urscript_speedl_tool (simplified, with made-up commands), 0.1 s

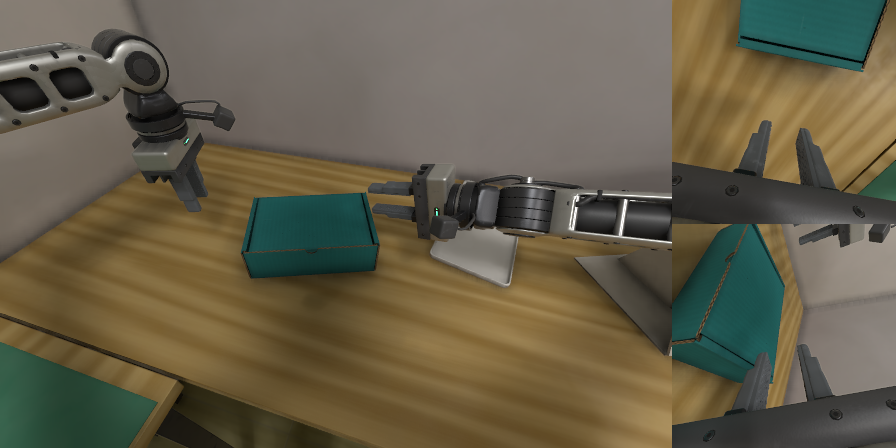R 74 287 373, -81 30 51, -25 -96 16, 30. L -243 286 374, 0 100 5, 4 5 -100, 29. Base. Head -4 43. Camera 1242, 0 68 73, 100 0 0

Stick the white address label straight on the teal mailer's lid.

right: speedl(in_tool([0.000, -0.005, -0.005, 0.00, 0.00, 0.00]), a=5)
right: rq_move(184)
left: speedl(in_tool([0.005, -0.001, 0.002, 0.00, 0.00, 0.00]), a=5)
left: rq_move(189)
set_base([-0.064, 0.000, -0.36])
set_head([0.00, 0.00])
